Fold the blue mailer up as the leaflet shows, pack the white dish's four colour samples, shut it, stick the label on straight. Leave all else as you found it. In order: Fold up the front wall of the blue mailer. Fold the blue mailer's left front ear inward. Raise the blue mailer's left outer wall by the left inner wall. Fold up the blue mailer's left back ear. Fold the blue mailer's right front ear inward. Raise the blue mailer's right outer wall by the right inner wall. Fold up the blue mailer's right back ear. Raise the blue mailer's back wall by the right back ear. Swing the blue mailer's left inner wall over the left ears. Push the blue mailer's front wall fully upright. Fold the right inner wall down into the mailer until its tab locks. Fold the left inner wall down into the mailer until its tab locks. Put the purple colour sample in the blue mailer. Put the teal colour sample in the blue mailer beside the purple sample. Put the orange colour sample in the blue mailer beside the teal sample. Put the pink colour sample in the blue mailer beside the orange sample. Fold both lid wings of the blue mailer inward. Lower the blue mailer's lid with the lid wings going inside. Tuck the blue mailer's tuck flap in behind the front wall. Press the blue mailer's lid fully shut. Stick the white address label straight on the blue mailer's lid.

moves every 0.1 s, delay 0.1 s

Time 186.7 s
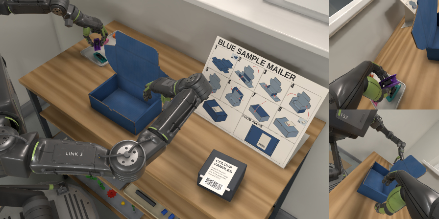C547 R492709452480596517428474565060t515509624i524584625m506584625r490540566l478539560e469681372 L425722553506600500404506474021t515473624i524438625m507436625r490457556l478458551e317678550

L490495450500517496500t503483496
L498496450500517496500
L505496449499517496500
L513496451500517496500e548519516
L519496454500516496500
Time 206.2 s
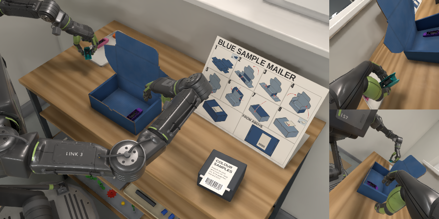C547 R492709453480596517428474565060t515509624i524584625m506584625r490540566l478539560e469681372 L419720536503600500402503480021t515473625i524437625m507437625r490458556l478458551e314677550

L511495459500518499500e547514514
L517495461500518499500
L521495463500518499500
L524496464500518499500
L526496465500518499500
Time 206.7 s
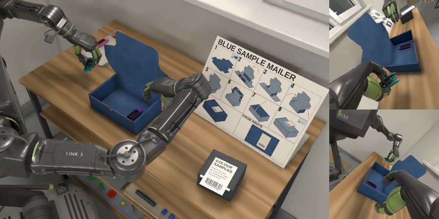C547 R492709453480596517428474565060t515509624i524584625m506584625r490540566l478539560e469681372 L427718513504600499402504517021t515473625i524437625m507437625r490458556l478458551e334682554

L528496467500518498500
L529496469500518498500
L531498470500517499500e563509492
L532501469500514499500e562508488
L533506468500509499500e560509484
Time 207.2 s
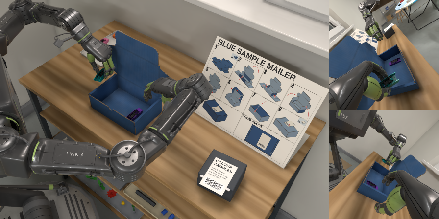C547 R492709452480596517429474565060t515509624i524584625m506584625r490540566l478539560e469681372 L444716497505600497412506548021t515473625i524437625m507437625r490458556l478458551e360686552

L533512468
L531521471500501499500
L525531475
L517540482
L509544489
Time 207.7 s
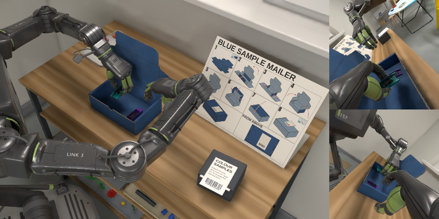C547 R493709452480596517429473565060t515509624i524584625m506584625r490540566l478539560e469681372 L460727482506600497416506553021t515473625i524437625m507437625r490458556l478458551e378693544

L503539494
L500530497
L502518496
L504510494
L506506492
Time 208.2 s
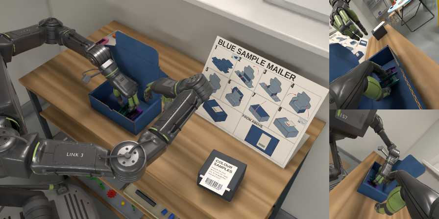C547 R493709452480596517429473565060t515509624i524584625m506584625r490540566l478539560e469681372 L463742479506600496415507553021t515473625i524437625m507437625r490458556l478458551e380700541

L507504491
L504502494
L500501497
Lt503481494m499509496r500499500
hold
